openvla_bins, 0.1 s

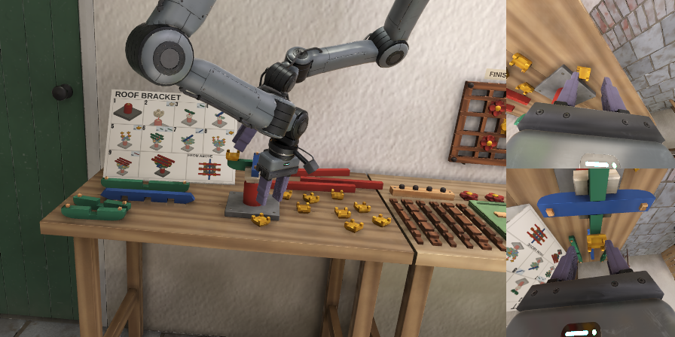R -38 -71 1214, -54 82 22, 11 33 -94, 53. L 42 71 1091, -20 87 46, -77 15 -62, 43. Base. Camera 508, 7 -95 -32

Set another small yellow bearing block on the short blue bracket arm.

134 128 134 129 116 119 143 127 133 136 128 128 128 116 128 128 128
